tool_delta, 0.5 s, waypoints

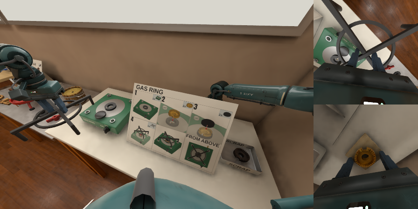R 292 464 423, 0 100 1, -57 -1 82, 78. L -404 294 312, 1 100 1, -99 1 -15, 36. Base. Head -5 40. Camera 499, 0 64 77, 100 0 0

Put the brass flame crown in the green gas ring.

R500500500500500500457 L500499498500500499464 B500500500 E500499
